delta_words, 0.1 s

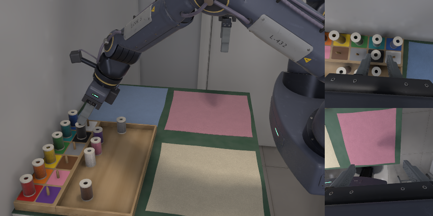R 184 349 997, 0 100 0, 13 0 99, 110. L -198 482 790, -49 87 7, 14 0 99, 36. Base. Camera 570, 0 50 86, 100 -1 0

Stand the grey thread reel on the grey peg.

R right 0 L right 38 up 4 away 19 tipaway 0 B500500500
